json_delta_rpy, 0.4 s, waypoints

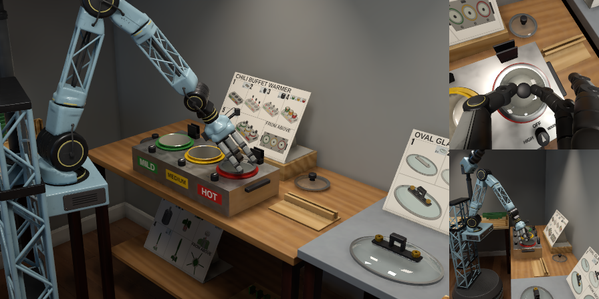R 670 -86 174, 52 -11 -85, -14 -99 5, 23, tips 0 -25 175, 30 95 176, 0 22 177, -30 99 175. Base. Camera -287 -1910 1066, 41 82 -39, 90 -44 0

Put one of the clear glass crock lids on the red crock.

{"arm": {"position": {"x": -0.1, "y": 0.1, "z": 4.3}, "rotation": {"roll": 0.1, "pitch": 0.0, "yaw": 0.0}, "grip": 0.25, "thumb": {"thumb_x": 0.0, "thumb_y": -9.4, "thumb_z": 0.1}, "index": {"index_x": 0.0, "index_y": 10.0, "index_z": -5.0}, "middle": {"middle_x": 0.0, "middle_y": 10.4, "middle_z": -0.5}, "ring": {"ring_x": 0.0, "ring_y": 9.1, "ring_z": -5.2}}, "base": {"forward": 0.2, "left": 0.1, "turn_left": 0.0}}
